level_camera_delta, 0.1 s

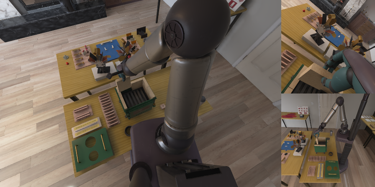R -113 616 437, -4 100 -3, -46 0 89, 14, tips 15 32 124, 24 60 126, 6 61 125, -10 43 56, -22 42 50. Base. Camera 982, 0 88 47, 100 0 0

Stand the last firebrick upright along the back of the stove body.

R512555522503505495486t502520493i498488496m500492497r500500500l501499501 B500500500
